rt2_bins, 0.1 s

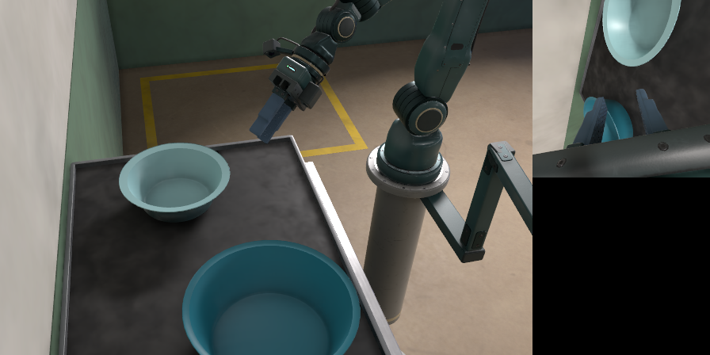R 345 103 1124, 66 37 -65, -39 -57 -73, 40. Camera 515 887 1679, -17 -76 -63, -98 22 0

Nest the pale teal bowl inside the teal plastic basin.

0 132 121 122 132 133 116 162
